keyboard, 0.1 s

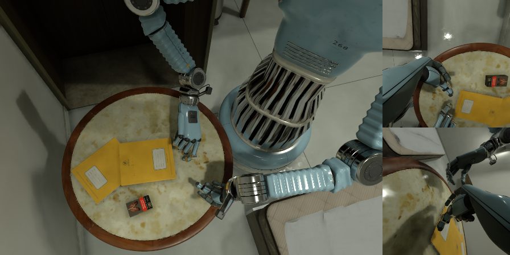R 11 951 353, -44 89 -11, 25 0 -97, 37, tips 16 47 128, 16 131 128, 7 69 82, -9 63 71, -20 61 62. L 73 909 197, -80 36 48, -31 -93 19, 32, tips 16 -65 127, 25 -113 128, 7 -114 128, -11 -114 122, -27 -117 106. Camera 1501, 4 91 41, 100 -4 0

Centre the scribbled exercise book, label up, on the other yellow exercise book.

R> a2 s8 e2 x1
